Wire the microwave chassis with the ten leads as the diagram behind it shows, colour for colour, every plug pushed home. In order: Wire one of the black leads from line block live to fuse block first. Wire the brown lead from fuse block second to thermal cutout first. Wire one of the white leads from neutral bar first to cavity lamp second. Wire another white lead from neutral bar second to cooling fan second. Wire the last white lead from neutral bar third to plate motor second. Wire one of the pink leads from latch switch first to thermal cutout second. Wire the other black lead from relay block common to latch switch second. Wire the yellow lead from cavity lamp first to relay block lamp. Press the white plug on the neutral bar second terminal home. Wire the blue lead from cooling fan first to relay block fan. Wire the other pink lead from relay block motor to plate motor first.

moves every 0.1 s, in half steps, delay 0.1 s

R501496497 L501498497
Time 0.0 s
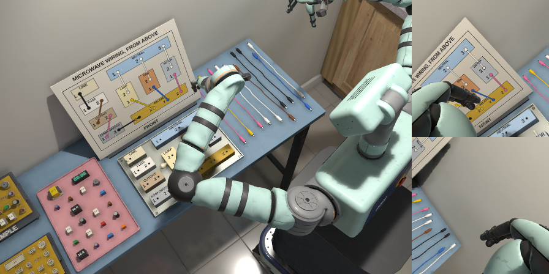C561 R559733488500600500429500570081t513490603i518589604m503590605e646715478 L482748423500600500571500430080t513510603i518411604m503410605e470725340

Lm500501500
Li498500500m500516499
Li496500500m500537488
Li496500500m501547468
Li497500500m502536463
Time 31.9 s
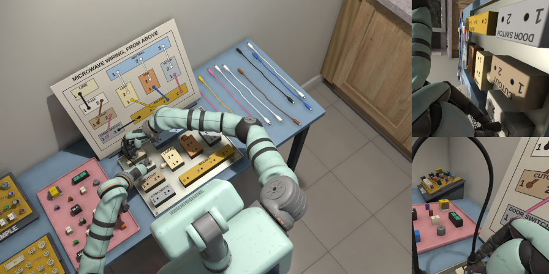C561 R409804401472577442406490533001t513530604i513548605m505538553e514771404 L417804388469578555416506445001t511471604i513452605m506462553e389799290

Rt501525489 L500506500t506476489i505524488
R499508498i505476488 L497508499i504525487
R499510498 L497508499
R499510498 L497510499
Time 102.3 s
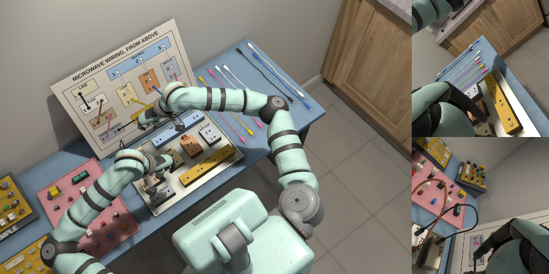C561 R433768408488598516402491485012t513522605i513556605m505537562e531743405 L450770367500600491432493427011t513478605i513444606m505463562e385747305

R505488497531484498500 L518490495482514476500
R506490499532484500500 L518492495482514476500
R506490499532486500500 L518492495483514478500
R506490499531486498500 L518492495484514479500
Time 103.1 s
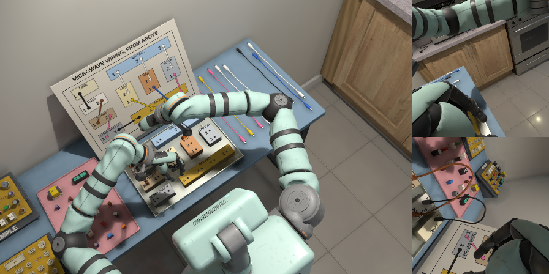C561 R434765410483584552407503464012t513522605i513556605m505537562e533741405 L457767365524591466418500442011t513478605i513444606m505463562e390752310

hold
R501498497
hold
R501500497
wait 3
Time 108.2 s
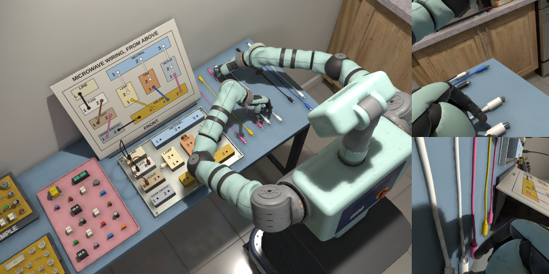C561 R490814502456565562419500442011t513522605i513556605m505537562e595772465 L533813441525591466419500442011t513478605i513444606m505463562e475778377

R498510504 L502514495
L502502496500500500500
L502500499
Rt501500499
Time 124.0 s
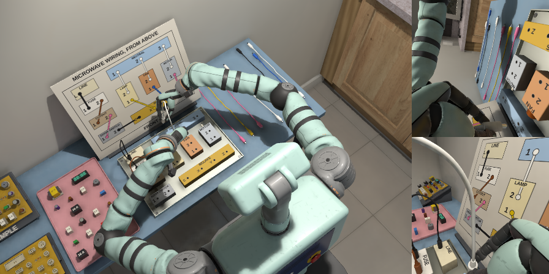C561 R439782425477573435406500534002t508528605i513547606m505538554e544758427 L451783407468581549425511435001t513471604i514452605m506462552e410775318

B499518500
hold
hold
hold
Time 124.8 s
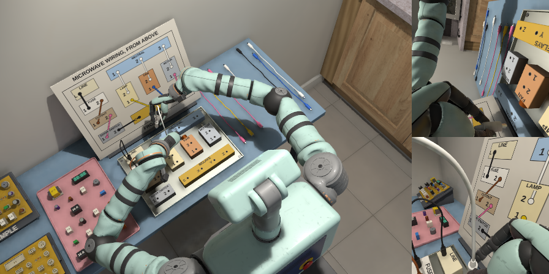C561 R435782422477572435406500534002t508528605i513547606m505538554e538758422 L446783404468581549425510434001t513471604i514452605m506462552e403775313

hold
R503502498 L504502500
R500526496503500489500 L502526496
R498552492504500479500 L499552494502500499500
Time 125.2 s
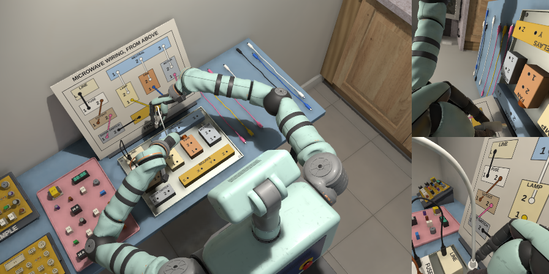C561 R435784421477573435406501534002t508528605i513547606m505538554e538758422 L447784404468581549425510434001t513471604i514452605m506462552e403775313

R496558493504500479500t502510497i502491496 L498560492
R496554493505500484500t502512497i502489496 L499554494501500497500
R502544495505500488500t502513496i502488495m500500499 L502544496
R503532498503500494500t502511496i502490496 L503534498
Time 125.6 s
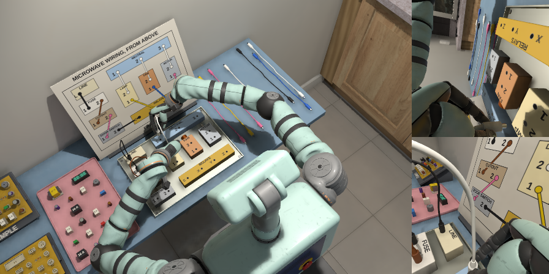C561 R434797420488577437407513534001t508528604i514546606m505538554e532759419 L446797403469581549425512435001t513471604i514452605m506462552e406783308

R502516496501500497500t503508498i501492497 L502518499
hold
R502498499m500500501
Rt503509498
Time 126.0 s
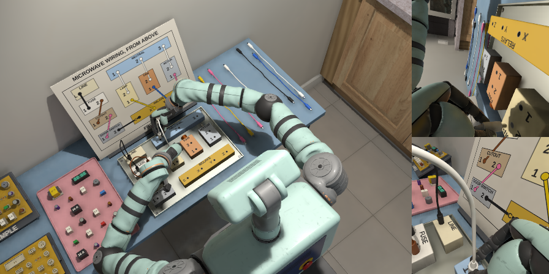C561 R434800420490578438407515534002t507528604i514546605m505538553e531761418 L446801403469581549425512435001t513471604i514452605m506462552e407786306

hold
hold
R500498496503500494500 L502500496
R498500492506500490500 L504504495
R499502494505500493500 L502504496
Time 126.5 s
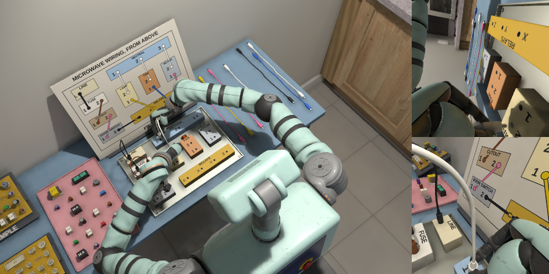C561 R434801420492578438408517534002t507528604i514546605m505538554e530760418 L446801403469581549425512435001t513471604i514452605m506462552e407786306

R501504497 L501504497
R502504499 L502506499
R502504499 L502504499
R503502498 L501502497
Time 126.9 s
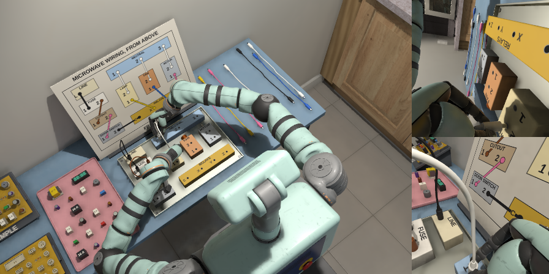C561 R433802420494580440408519534002t507528604i514546605m505538554e529760417 L446803402469581550425512435001t512471604i514452605m506462552e407787305

R503502498 L501504497
R502504499t503511497i502491497 L501504497
R502506499t503513496i502490496m500500499 L499504498
Rt503514495i502488495 L500504500
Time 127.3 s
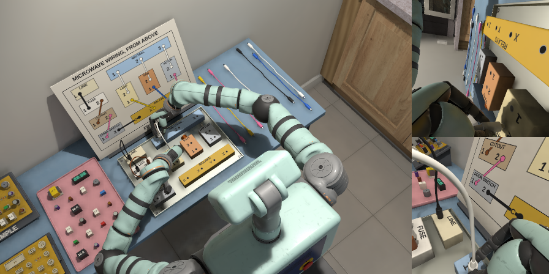C561 R434803420494580440408519535002t508528604i514546605m505538554e528760417 L446803402469581550425512435001t512470604i513452605m506462552e408788305

Rt502516495i501487495
Rt503517494i502486494
Rt503518494i502485493
hold
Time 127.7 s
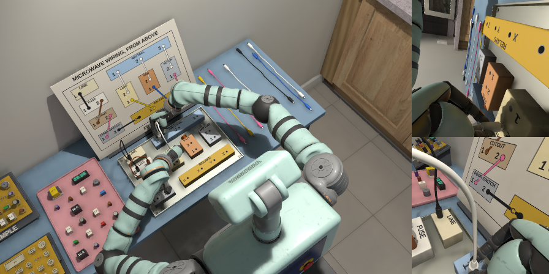C561 R434803420494580440408519535001t507528604i515545605m505538553e528760417 L446804402469581550425512435001t511470604i513451605m506462552e408788305

Rt505517494i497487494 Lt504490497
R501502497t507515495i496490495 L499502498
Rt511514495i498486493
R501504497
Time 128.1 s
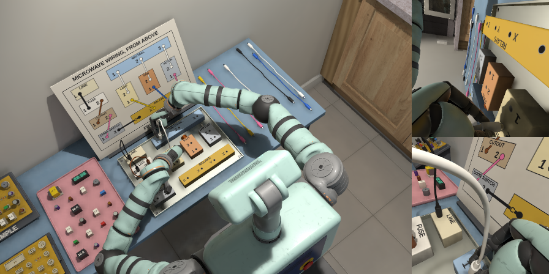C561 R434804420494580440408519535000t500532602i514544604m505538553e528761417 L446804402469581550425512435001t512470604i513451605m506462552e408788305

R501502497
R500496496
hold
hold
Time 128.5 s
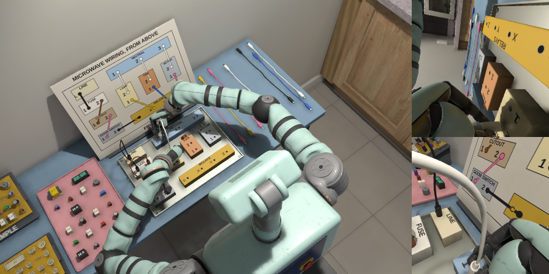C561 R434804420494580440408519535000t502533602i518542604m505538553e528761417 L446804402469581550425512435001t512470604i513452605m506462552e408788305

hold
Ri499487494
Rt511508499i498492496m500499502
Rt509497501i497503499m500500505
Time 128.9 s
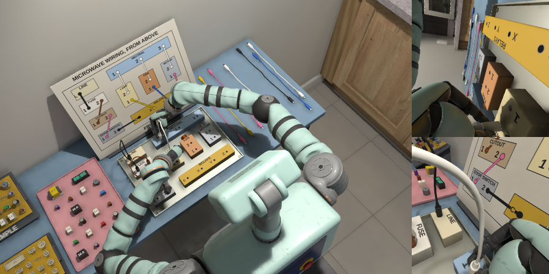C561 R434804420494580440408519535000t502533602i517543604m505538553e528761417 L446804402469581550425512435001t512470604i513451605m506462552e408788305

R499498498t508491503i497512501m500499508
Rt510491502i498513501m500499507
Rt508492501i498512501
Rt504496500i499505500m500500502
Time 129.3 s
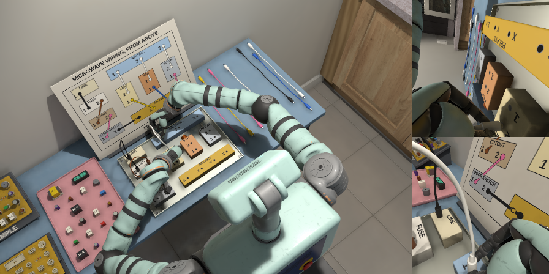C561 R433804420494580440408519534007t509525604i513553605m505537560e528761417 L446804402469581550425512435001t512470604i513451605m506462552e408788305

Rt501499500i500501500
Ri500498500
hold
Ri500499500
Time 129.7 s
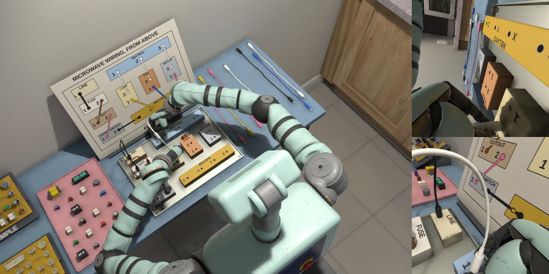C561 R433804420494580440408519534013t513521604i513558605m505537562e528761417 L446804402469581550425512435001t512470604i513451605m506462552e407788305

hold
hold
R506498499500500512500
R509498500499500523500
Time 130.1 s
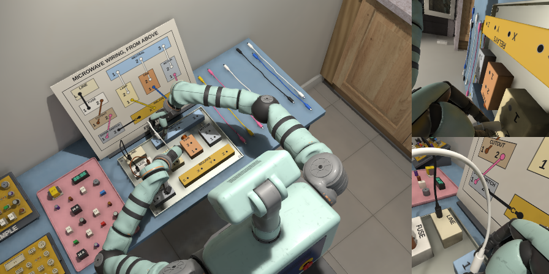C561 R433804420494580440408519534013t513521605i513557606m505537562e528761417 L446804402469581550425512435001t512470604i513451605m506462552e408788305

R512498500499500526500
R510498501499500526500
R504496500500500516500
hold
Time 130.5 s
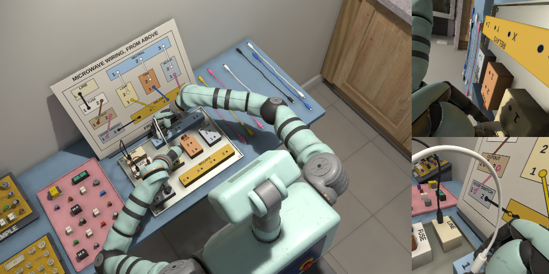C561 R435804420480577440406502535013t513521605i513557605m505537562e536767419 L446804402469581550425512435001t512470604i513452605m506462552e408788304

R502498499
hold
hold
hold
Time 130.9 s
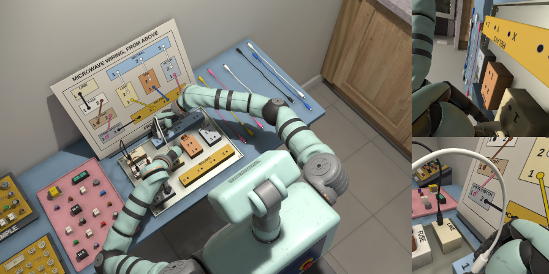C561 R435804420478577440406500534013t513521605i513557605m505537562e537768419 L446804402469581550425512435001t512470604i513451605m506462552e408788305

R501494497
R499492498
hold
hold
